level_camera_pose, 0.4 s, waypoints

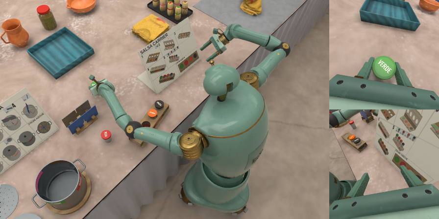R 247 1189 1142, -73 64 -24, -32 0 95, 85. L -425 1319 1005, -52 60 61, 76 0 65, 53. Base. Camera 1374, 0 85 53, 100 0 0
R562797536427564476468500595085 L394830501448560561576500565053 B500500500

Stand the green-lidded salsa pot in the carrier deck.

R562797536427564476469501595085 L394825501448559562576500565044
